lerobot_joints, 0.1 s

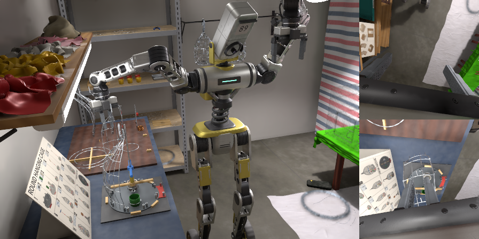R joints 130 24 87 101 -117 -79 -138, 169 -596 268, 18 6 -98, -28 96 1, 21. L joints 159 20 -127 74 -30 105 -139, 379 136 532, 0 0 -100, 0 100 0, 110. Torso joints 483. Base. Camera 1452 -556 791, -90 20 -38, 24 97 -6
{"right_j1.pos": 130.1, "right_j2.pos": 23.8, "right_j3.pos": 87.4, "right_j4.pos": 100.9, "right_j5.pos": -117.0, "right_j6.pos": -79.0, "right_j7.pos": -137.6, "right_grip.pos": 19, "left_j1.pos": 158.5, "left_j2.pos": 19.8, "left_j3.pos": -127.1, "left_j4.pos": 74.4, "left_j5.pos": -30.0, "left_j6.pos": 105.3, "left_j7.pos": -139.0, "left_grip.pos": 100, "t1.pos": 482.7, "forward.pos": 0.0, "left.pos": 0.0, "turn_left.pos": 0.0}

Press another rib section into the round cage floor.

{"right_j1.pos": 127.9, "right_j2.pos": 25.7, "right_j3.pos": 96.0, "right_j4.pos": 90.7, "right_j5.pos": -118.2, "right_j6.pos": -78.3, "right_j7.pos": -141.3, "right_grip.pos": 0, "left_j1.pos": 158.5, "left_j2.pos": 19.8, "left_j3.pos": -127.1, "left_j4.pos": 74.5, "left_j5.pos": -30.0, "left_j6.pos": 105.2, "left_j7.pos": -139.0, "left_grip.pos": 100, "t1.pos": 483.0, "forward.pos": -0.2, "left.pos": 0.0, "turn_left.pos": 0.0}
